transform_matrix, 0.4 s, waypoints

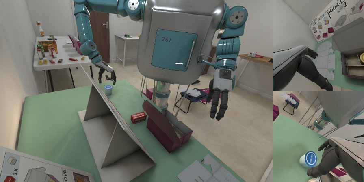R 167 -351 92, 10 1 -100, -23 97 -1, 49, tips 15 3 124, 15 90 126, 7 43 74. L 401 165 212, 9 5 -99, -99 11 -8, 96, tips 15 12 123, 21 -106 124, 4 -106 125. Base. Camera 823 -45 465, -85 -15 -51, -23 97 10
right matrix: -0.968 -0.229 0.099 0.167 -0.229 0.973 0.011 -0.351 -0.099 -0.012 -0.995 0.092; gripper: 0.049; thumb: 0.015 0.003 0.124; index: 0.015 0.090 0.126; middle: 0.007 0.043 0.074
left matrix: -0.103 -0.991 0.088 0.401 -0.993 0.108 0.050 0.165 -0.059 -0.082 -0.995 0.212; gripper: 0.096; thumb: 0.015 0.012 0.123; index: 0.021 -0.106 0.124; middle: 0.004 -0.106 0.125
base: 0.000 0.000 0.000

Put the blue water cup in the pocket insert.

right matrix: -0.967 -0.229 0.107 0.163 -0.229 0.973 0.011 -0.346 -0.107 -0.014 -0.994 0.054; thumb: 0.016 0.003 0.124; index: 0.015 0.091 0.126
left matrix: -0.103 -0.991 0.088 0.401 -0.993 0.108 0.050 0.165 -0.059 -0.082 -0.995 0.213
